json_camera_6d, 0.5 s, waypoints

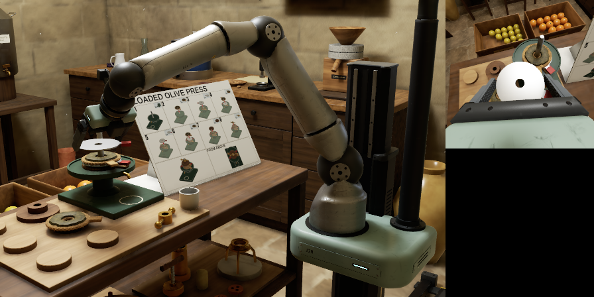R -302 -18 1306, -44 57 69, 75 -19 63, 104. Base. Camera 548, -1 -96 -28
{"arm": {"position": [-0.302, -0.018, 1.306], "rotation": [-0.489, -0.799, 0.349, 0.754, -0.187, 0.629], "gripper": 0.104}, "base": [0.000, 0.000, 0.000]}

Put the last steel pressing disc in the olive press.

{"arm": {"position": [-0.323, -0.084, 1.393], "rotation": [-0.513, -0.797, 0.319, 0.720, -0.198, 0.665], "gripper": 0.093}, "base": [0.000, 0.000, 0.000]}
